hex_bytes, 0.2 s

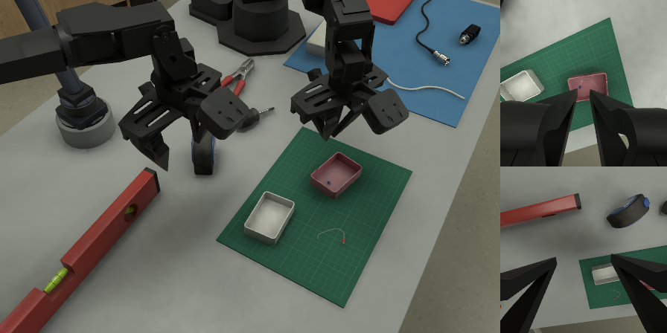R -96 511 470, 3 100 -1, 62 -1 79, 66. L 130 554 547, 0 100 2, 84 -1 54, 15. Camera 660, 0 76 65, 100 0 0

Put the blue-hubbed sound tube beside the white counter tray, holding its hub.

80080080080080080000076B7E498781680F929C70
